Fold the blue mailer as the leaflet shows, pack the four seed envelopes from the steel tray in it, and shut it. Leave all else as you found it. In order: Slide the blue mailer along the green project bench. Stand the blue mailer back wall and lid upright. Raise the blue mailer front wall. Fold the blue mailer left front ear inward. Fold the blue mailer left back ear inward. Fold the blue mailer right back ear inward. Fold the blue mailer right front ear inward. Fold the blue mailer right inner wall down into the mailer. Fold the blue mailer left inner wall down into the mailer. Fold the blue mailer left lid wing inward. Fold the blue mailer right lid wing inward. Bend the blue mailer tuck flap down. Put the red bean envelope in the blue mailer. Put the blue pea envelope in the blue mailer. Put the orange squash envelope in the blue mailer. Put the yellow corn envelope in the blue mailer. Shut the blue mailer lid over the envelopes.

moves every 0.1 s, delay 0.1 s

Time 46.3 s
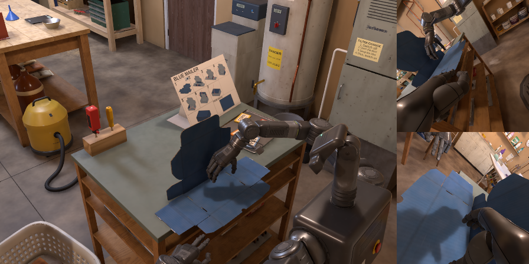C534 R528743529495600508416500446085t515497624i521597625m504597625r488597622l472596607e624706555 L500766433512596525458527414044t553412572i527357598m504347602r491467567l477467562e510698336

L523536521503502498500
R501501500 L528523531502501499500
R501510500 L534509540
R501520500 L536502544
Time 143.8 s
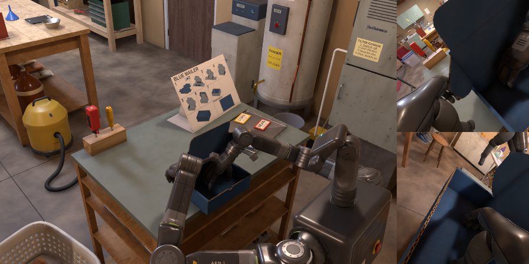C534 R524752528497600504415499448079t514500624i521595626m505594625r487597622l472597606e616734547 L490727496508599511547506412051t515486624i521420626m504420625r487420622l472418609e482711398

L522498502513499502500
L524495507515498505500
L523492515515498508500i501504499
L519491522514499511500
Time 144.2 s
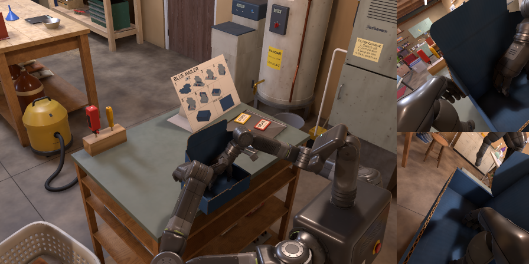C534 R524752528497600504415499448079t514500624i521594626m504594625r487597622l472597606e616734547 L497726499502596528548524416048t515486624i521425625m504420625r487420622l472418609e483715396

L514492528512499512500i501500499
L508494533511499514500i501497500
L502498536509499514500i501495500
L497503537507499513500i501495501
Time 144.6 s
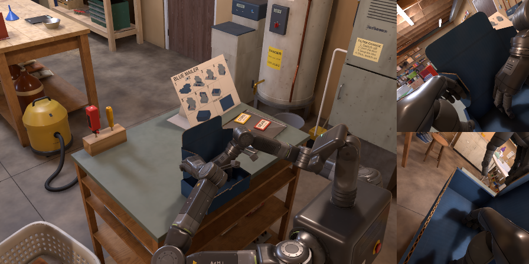C534 R525752528497600504415499448079t514500624i521594626m504594625r487597622l472597606e616734547 L500723511485590541543544421047t515486624i521425625m504421625r487420622l472418609e484718405

L495504530504500510500i501495501
L497504517502500506500i500497501
L499501506i499499500m501498501
hold
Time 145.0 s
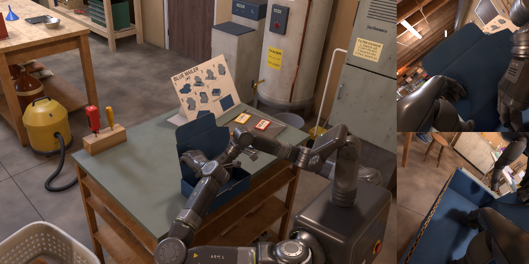C534 R525752528497600504415499448079t514501624i521595626m504594625r487597622l472597606e616734547 L498724518477586545540550423049t515486624i522420626m504422625r487420622l472418609e485720411

Lm500497501
Rt502505500i500498500m500498500r500492500l500494503 L500500499t500497500i500503500m500502500r500503500l500503500
Rt502518500i500491500m500495500 L504500486499500497500t500492500i500508500m500508500r500509500l500509500e497496486
Rt503534497i500482500m500490500 L507500471499500495500t500488500i500512500m500512500r500512500l500512500
Rt504547493i500474500m500486500l500497501 L510499460498501493500t500496500i500502500m500501500r500506500l500505500
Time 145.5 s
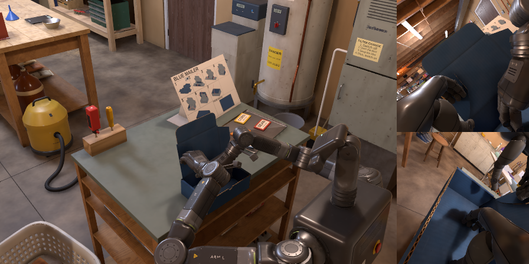C534 R525752528497600504415500448078t514502624i521595625m504595625r487590622l472592608e616733547 L499724515478587544540549423039t515481624i521426625m504427625r487426622l472424609e484719406

Rt504545491i500474499m500486499r500496500l500496501 L511499456496501491500t501484497i500507499m500503499r500505500l500504500
Rt504535488i500470496m500485498r500491500l500491501 L511497454493501488500t503470490i499515496m500507497
R505512502t498474505i501493500m500498501 L512496457491502488500t504462483i499522493m500512496
R510501501503502497500i501494500 L513494472488504492500t503472487i499517494m500511497
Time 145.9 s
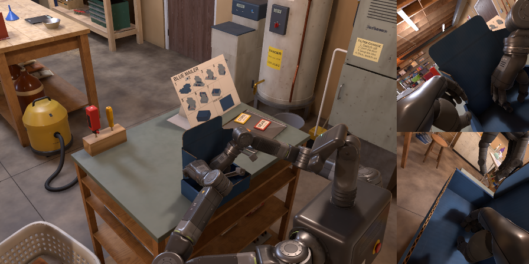C534 R523752527496600503415498448013t518550615i520582625m504575624r487583622l472584610e616734547 L504724498490591540545540420004t517456619i520440623m504435623r487433622l472430609e483717393

R511495500504503498500 L512495489490504497500t498520508i501492503m500495503
R508495499t500486501i501494500 L508496500493503500500t498524509i501492503m500493504
Lt499523508i501492503
R501497499t500499500i500501500 Li500497501
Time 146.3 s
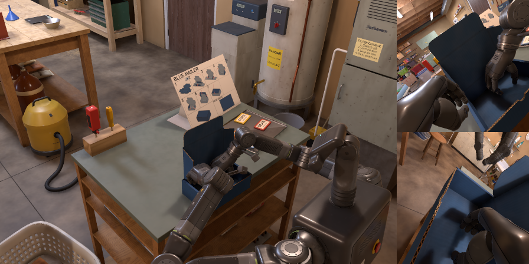C534 R526751528497600506413500451049t515515624i521577625m504579625r487580622l472582610e617733548 L507723494496595530543529415017t515467623i521436625m504434625r487433622l472430609e483714394

Li500499500
hold
hold
R502496500500501501500 L503498501499501500500
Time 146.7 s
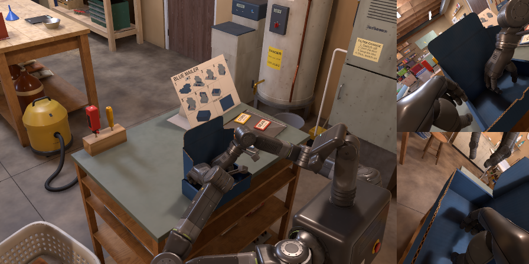C534 R526751527498600506413501451050t515514624i521579625m504579625r487580622l472582610e617733548 L507723493496595530543529414024t515473625i521434625m504434625r487433622l472430609e483713394

R503492500501502501500 L505497502497502500500
R506481499501505502500 L509495502492504500500
R509472497501509503500 L512496503488506501500
R511466497499514504500 L514495504487507502500
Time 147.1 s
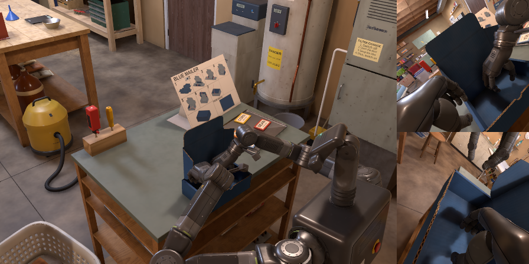C534 R527746527496600507411500454050t515514624i521579625m504579625r487580622l472582610e618731549 L509722494497597524540523411024t515473625i521434625m504434625r487433622l472431609e483711399

R512465498497517505500 L514496503487507502500
R513465500496518505500 L510497502491505501500
R514466501496518504500
R516469505496519503500
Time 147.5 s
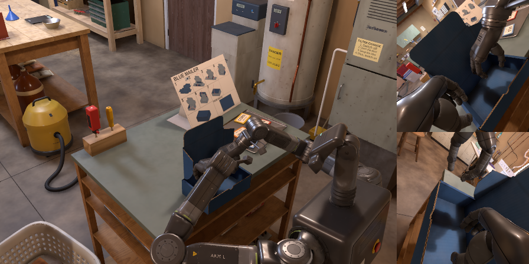C534 R531733527491600505403493475050t515514624i521579625m504579625r487580622l472582610e622727551 L514721495497599510532510406024t515473625i521434625m504434625r487433622l472431609e483707406

R519473511497519502500 L501500501500501500500
R523480518498520501500 L505506511498507500500
R527483523498520499500 L509514523495513500500
R528485526498520499500 L512520531494517499500
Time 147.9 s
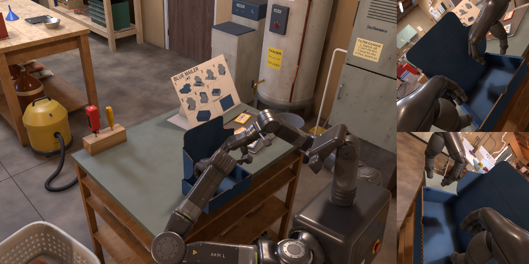C534 R539724532490599504401490501050t515514624i521579625m504579625r487580622l472582610e628723554 L514722497497600508527509404024t515473625i521434625m504434625r487433622l472431609e483708410

R528485527498519499500 L512522532494518499500
R528486526499519499500 L508525527495519499500
R527486526499520499500 L503528522496519500500
R523487528498520499500 L498533516497519500500
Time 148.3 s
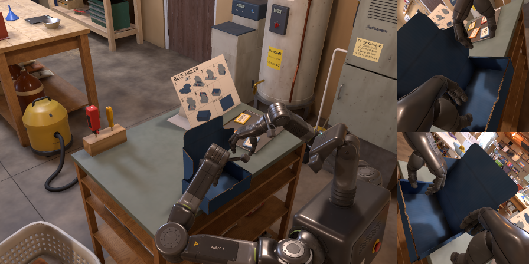C534 R549719542492600503404491527050t515514624i521579625m504579625r487580622l472582610e636719556 L518732508500600500504500400024t515473625i521434625m504434625r487433622l472431609e486713419

R518491532497518500500 L495535512498517500500
R508499539496516502500 L495535507499513500500
R498507544495514504500 L497533504500508500500
R488513539495511504500 L499528502e501512496
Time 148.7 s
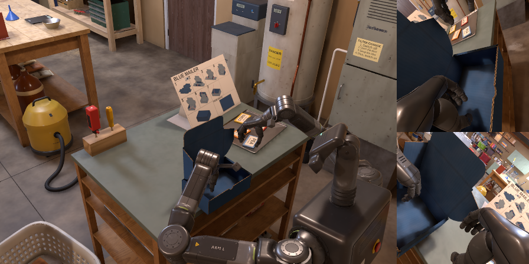C534 R554717556491600500413492549050t515514624i521579625m504579625r487580622l472582610e641719556 L516745513499600497483497402024t515473625i521434625m504434625r487433622l472431609e487720420

R481515527495508502500 L500523500
R473515508496504499500 L499518499
R469514493497501496500 L500514498
R477509489498500497500 L500512497
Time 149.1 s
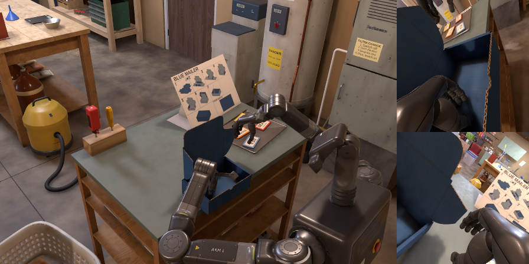C534 R546722564490599494418495557050t515514624i521579625m504579625r487580622l472582610e634721555 L516752514499600498481498402024t515473625i521435625m504434625r487433622l472431609e487723419

hold
Lt500499500
R500500500 L500512498
Li500499501
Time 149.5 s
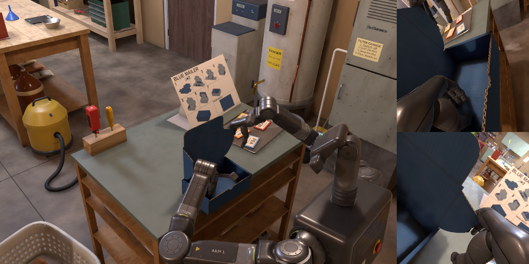C534 R542724562492599493418497557050t515514624i521579625m504579625r487580622l472582610e631721555 L516752514500600499481499402024t515473624i521434625m504434625r487433622l472431609e487723419

hold
R500498499
R500497499 Li500498501
hold
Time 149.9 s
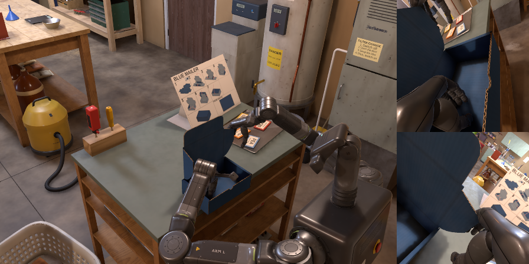C534 R542724562492599493418497557050t515514624i521579625m504579625r487580622l472582610e631721555 L516752514500600499481499402024t515474625i521435625m504434625r487433622l472431609e487723419

R500498499 Lm500499500
Li500497501
Lt500498499
hold
R501500496 Lt500497499
R503501490500499500500 Li500496501
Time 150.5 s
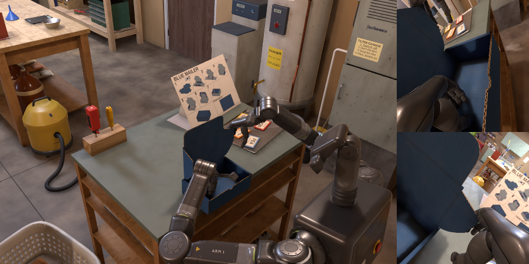C534 R543724562492599493418497557050t515514624i521579625m504579625r487580622l472582610e631721555 L516752514500600499481499402025t515474624i521435625m504434625r487433622l472431609e487723419

R505502486 Lt500498500i500498501
R508501487e508500501 Lt501494499i500502500m500501500
R509500487 Lt501489498i500505499m500503499
R509500488 Lt501486496i500506498
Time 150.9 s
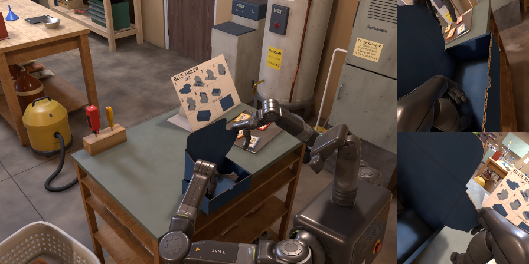C534 R545725557492599493418497557050t515514624i521580625m504579625r487580622l472582610e634722555 L516752514500600500481500402021t515472624i521436625m504435625r487433622l472431609e487723419

R508501486 Lt501488497m500503499
R507501485500500501500 Lt500497499i500502500m500501500
R507502483 Lt499511503i500495502m500496502
R507502483500500502500i500496500 Li500493503m500494502
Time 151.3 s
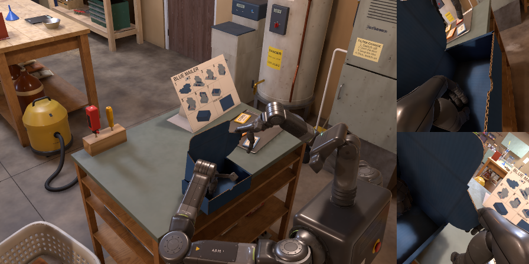C534 R548725552490599493418496557051t515514624i521582625m504579625r487580622l472582610e637723555 L516753514500600500481500402008t516463621i521440623m504438623r487433622l472431609e487723419

R505502485 Lt499511503i500491503m500493503
Ri500495500 Lt499511503i500491503m500493503
Lt499511503i500490503
Ri501494500 Lt499512503i500489503m499493503
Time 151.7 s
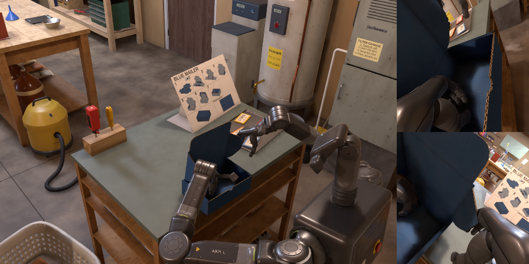C534 R550726549489599493418495557052t515514624i520582625m504579625r487580622l472582610e638724555 L516753514500600499481499402015t515467623i521438624m504436624r487433622l472431609e487723418

R500500499i501493500 Lt499512503i500488503
Lt499512503i500488503
Ri500493500 Lt499512502i500488503
Lt499512501i500488502m500494502
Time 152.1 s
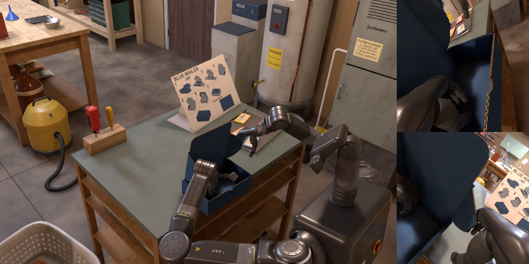C534 R550726549489599493418495557051t515514624i521580626m504579625r487580622l472582610e638724555 L516752514500600499481499402021t515471625i521436626m504433626r487433622l472431609e487723419

Lt499512501
Li500488502
Li500488502
R500500494500500502500 Lt499507501i500488502m500496502
R500500485501502506500i501495499
